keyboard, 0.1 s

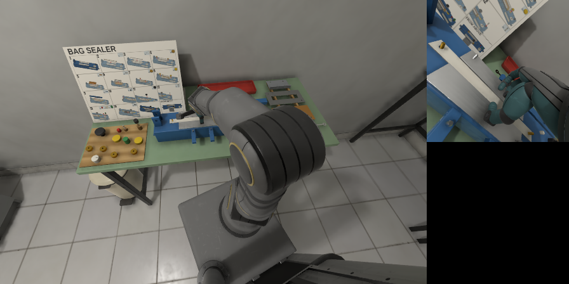R -50 520 458, 4 100 0, -12 0 99, 17, tips 14 19 91, 14 60 92, 5 37 62. Base. Head -25 57. Camera 1374, 0 84 54, 100 0 0

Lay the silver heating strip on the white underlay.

> d14 r12 i1 e1 x3 thumb 0 0 1 index 0 1 1 middle 0 0 2
